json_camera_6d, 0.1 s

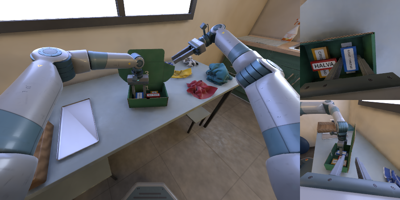R 158 -259 641, -84 43 31, -8 -68 73, 43. L -75 -25 727, -1 73 68, -100 4 -5, 58. Base. Head 0 43. Camera 507, 0 -73 -68
{"right": {"position": [0.158, -0.259, 0.641], "rotation": [-0.530, -0.592, -0.607, -0.078, -0.680, 0.730], "gripper": 0.043}, "left": {"position": [-0.075, -0.025, 0.727], "rotation": [0.066, 0.680, -0.730, -0.998, 0.040, -0.053], "gripper": 0.058}, "base": [0.000, 0.000, 0.000], "head": [0.001, 0.749]}

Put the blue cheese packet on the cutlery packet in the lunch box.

{"right": {"position": [0.125, -0.243, 0.654], "rotation": [-0.531, -0.592, -0.607, -0.078, -0.679, 0.730], "gripper": 0.040}, "left": {"position": [-0.075, -0.026, 0.726], "rotation": [0.066, 0.679, -0.731, -0.998, 0.046, -0.047], "gripper": 0.068}, "base": [0.000, 0.000, 0.000], "head": [0.000, 0.749]}
